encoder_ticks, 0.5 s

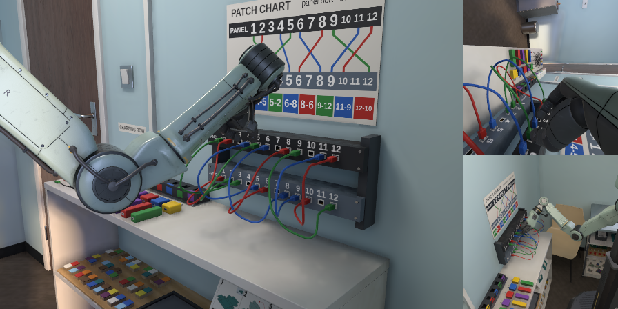R joints -55 34 94 58 -100 -114, 286 618 255, 4 76 -65, -100 5 0, 12, tips 18 34 149, 21 77 150, 8 52 89, -13 49 79. Torso joints 644. Base. Camera 698 -254 411, -45 87 -20, 89 45 0
1427,2433,3114,2704,915,748,12,18,34,149,21,77,150,8,52,89,-13,49,79,644,0,0,2048

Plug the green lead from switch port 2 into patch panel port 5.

1496,2276,3427,2788,802,872,8,19,36,149,20,76,150,8,52,89,-13,49,80,644,0,0,2048
